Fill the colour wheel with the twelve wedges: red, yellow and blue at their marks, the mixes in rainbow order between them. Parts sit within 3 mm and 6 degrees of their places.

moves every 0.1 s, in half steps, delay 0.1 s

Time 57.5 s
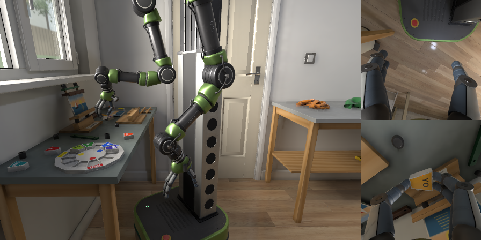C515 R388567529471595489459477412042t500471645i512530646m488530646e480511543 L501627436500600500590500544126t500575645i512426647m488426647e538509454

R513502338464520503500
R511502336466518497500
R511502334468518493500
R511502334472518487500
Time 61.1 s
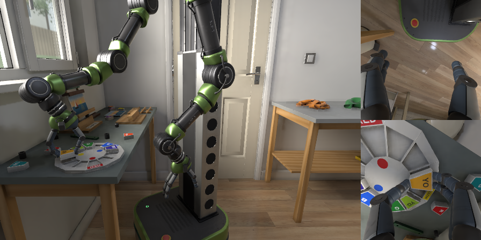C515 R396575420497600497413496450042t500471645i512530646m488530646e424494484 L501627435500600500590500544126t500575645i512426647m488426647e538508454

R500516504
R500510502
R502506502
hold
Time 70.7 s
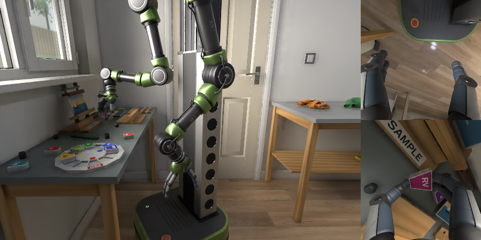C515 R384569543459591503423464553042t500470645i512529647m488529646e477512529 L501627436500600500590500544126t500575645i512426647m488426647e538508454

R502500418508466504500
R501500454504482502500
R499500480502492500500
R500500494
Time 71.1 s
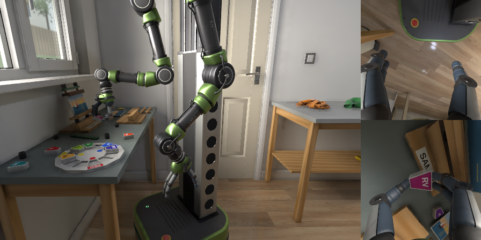C515 R384569526457590499414460531042t500470645i512529647m488529646e479511536 L501627435500600500590500544126t500575645i512426647m488426647e538508454

hold
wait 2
R500500500
R498500502
hold
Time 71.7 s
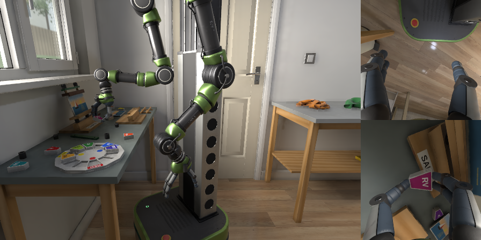C515 R384570525457591499413460530042t500470645i512529647m488529646e479511537 L501627436500600500590500544126t500575645i512426647m488426647e538508454

hold
R500500500
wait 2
R502500492502494502500
R505500478504486504500
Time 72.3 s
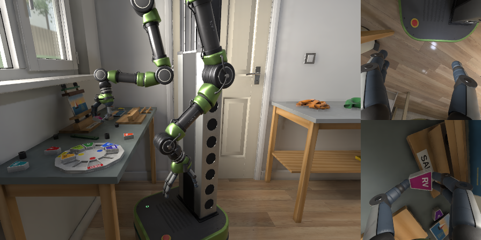C515 R384570526457590499413460529042t500470645i512529647m488529646e479512537 L501627436500600500590500544126t500575645i512426647m488426647e538508454

R512500444512466508500
R521500411520446509500
R534500381524426513500
R544500363524412515500
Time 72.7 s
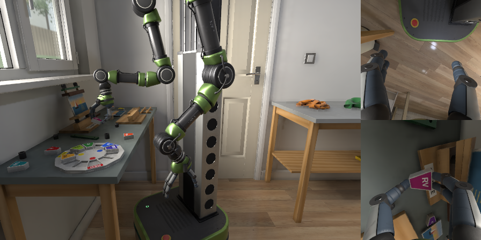C515 R386570518455589497411455512042t500470645i512529647m488529646e479511541 L501627436500600500590500544126t500575645i512426647m488426647e538508454

R552500356523404517500
R556500354522402515500
R560500356522400515500
R562500356522398511500
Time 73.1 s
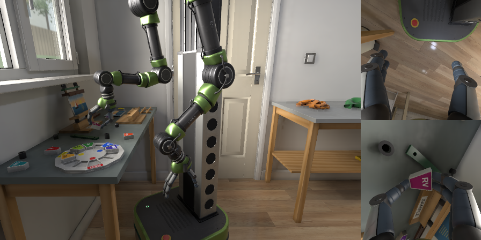C515 R395570490451586483428449452042t500470645i512529647m488529646e472512551 L501627436500600500590500544126t500575645i512426647m488426647e538508454

R564498356524394509500
R566498356528392507500
R566498356530390505500
R568498358532388505500
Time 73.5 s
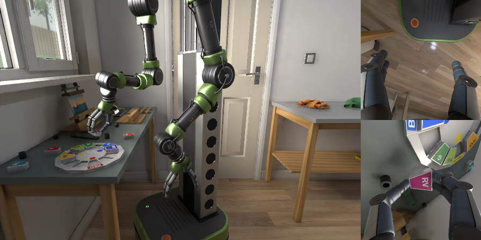C515 R404570468460586469469456416042t500470645i512529647m488529646e460514547 L501627436500600500590500544126t500575645i512426647m488426647e538508454

R568498358534384503500
R570498360536380503500
R570496362538378501500
R570496366542382499500
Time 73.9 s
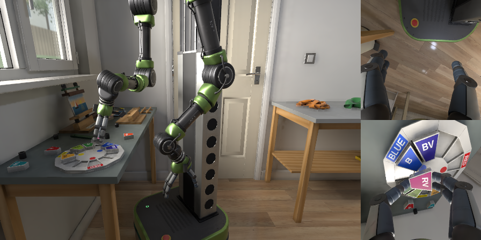C515 R418570439484593468541477412042t500470645i512529647m488529646e452515529 L501627435500600500590500544126t500575645i512426647m488426647e538508454

R561498388544400495500
R547502415544422493500
R528508449536452493500
R513512478526476495500
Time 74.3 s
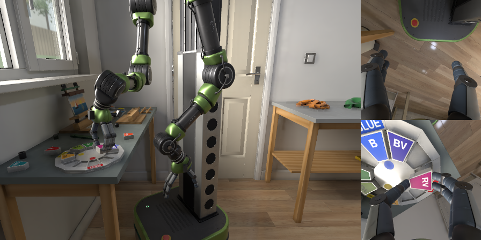C515 R428571421500599489583494445042t500470645i512529647m488529646e451510505 L501627435500600500590500544126t500575645i512426647m488426647e538508454

R506512494516492498500
R502510502
hold
hold
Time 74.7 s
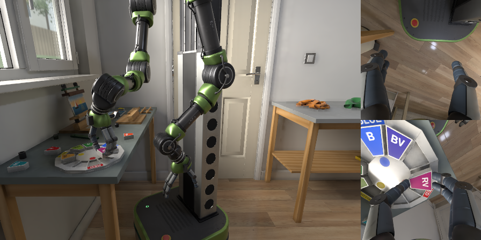C515 R429573419502600499586498450042t500470645i512529647m488529646e451506496 L501627435500600500590500544126t500575645i512426647m488426647e538508454

R500500502498500500500
hold
hold
hold
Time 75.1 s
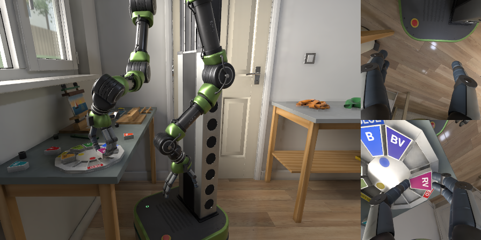C515 R429573419502600498586498450042t500470645i512529647m488529646e451507497 L501627435500600500590500544126t500575645i512426647m488426647e538508454

hold
hold
R500498504
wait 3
R502502502
R504508502
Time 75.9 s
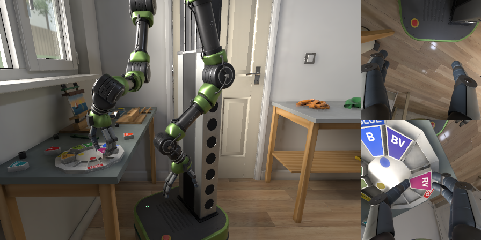C515 R429573420502600498586498450042t500470645i512529647m488529646e451507497 L501627435500600500590500544126t500575645i512426647m488426647e538508454

R504514502
R502518502
R500520502
R500520502
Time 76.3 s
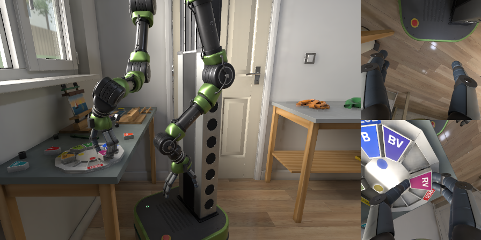C515 R429576419502600498586498450042t500470645i512529647m488529646e451507497 L501627435500600500590500544126t500575645i512426647m488426647e538508454

R500516502
R500510502
R500504502
Ri500492497m500493499
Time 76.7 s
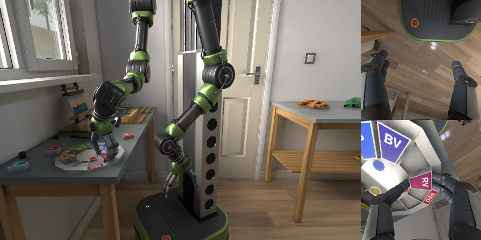C515 R429578420502600499586498450042t500470645i512529647m488529646e451506496 L501627435500600500590500544126t500575645i512426647m488426647e538508454

hold
hold
R500500502t500504499i500496499m500497499
Rt500499500i500500501m500500499
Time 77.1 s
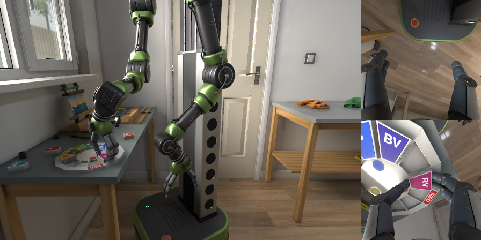C515 R429579420502600498586498450042t500470645i512529646m488529647e451506496 L501627435500600500590500544126t500575645i512426647m488426647e538508454

R500498502t500498500i500501501m500501500
R500490504498500500500t500497500i500503500m500503500
R498476508494502500500t500496500i500504500m500504500
R494458516490504500500t500492500i500508500m500508500
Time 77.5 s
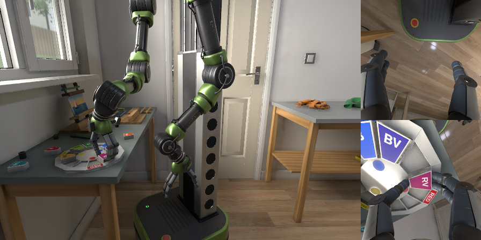C515 R429578420502600498586498450046t500468645i512531647m488531646e451506496 L501627435500600500590500544126t500575645i512426647m488426647e538508454

R479444545482514501500t500490500i500510500m500510500
R464436575474526503500
R447436612472538503500
R438440634472548501500
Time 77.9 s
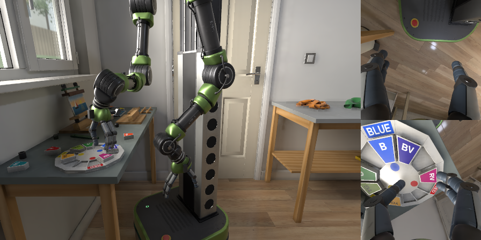C515 R425568427500599486581492442066t500458645i512540647m488540646e451511508 L501627435500600500590500544126t500575645i512426647m488426647e538508454

R434454646478552501500
R437470650482554501500
R439486650488554500500
R441494650492554500500
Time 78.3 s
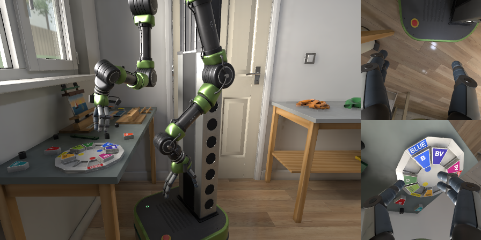C515 R415561448495597475563484424067t500457645i512541647m488541646e453515532 L501627435500600500590500544126t500575645i512426647m488426647e538508454

R443498650496554498500
R445500650500554498500
R447500652502554500500
R451500652504554500500
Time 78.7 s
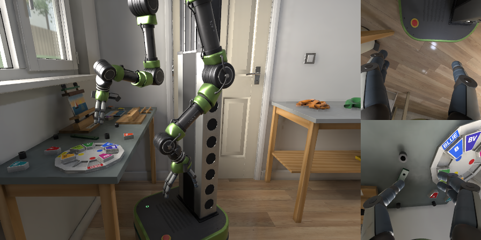C515 R405560474487596473536480409067t500457645i512541647m488541646e461514547 L501627435500600500590500544126t500575645i512426647m488426647e538508454

R453500652504554500500
R455502651506554500500
R457502653508554500500
R461500653508554498500
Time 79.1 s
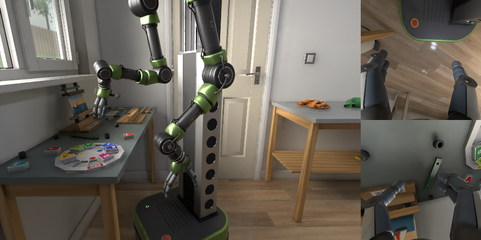C515 R395560504480596481501481402067t500457645i512541647m488541646e472512551 L501627436500600500590500544126t500575645i512426647m488426647e538508454

R463500655508556496500
R465500655508556494500
R465502657510556494500
R469502657508554492500
